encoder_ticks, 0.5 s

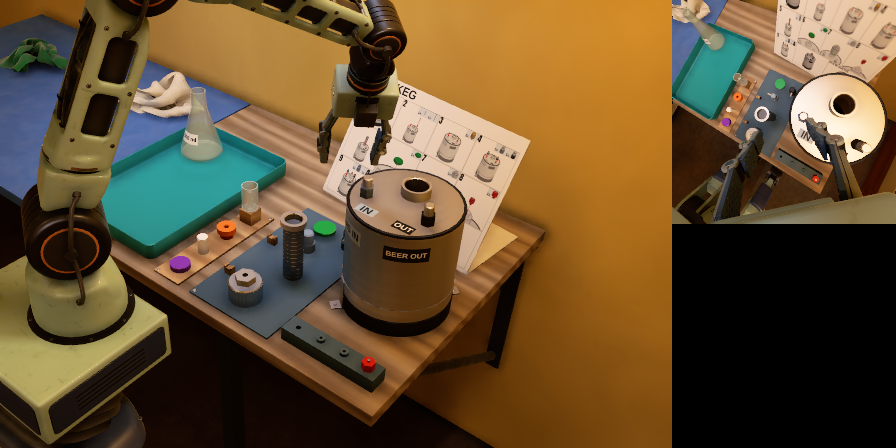R joints 31 16 6 101 23 60 102, 505 -125 1124, 23 28 -93, 67 -74 -6, 74. Torso joints 399. Base. Camera -428 -765 1813, 65 46 -60, 60 -79 5
2403,2227,2112,3199,2305,2730,3205,74,399,0,0,2048

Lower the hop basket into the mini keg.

2474,2203,2171,3433,2606,2590,2839,74,399,0,0,2048
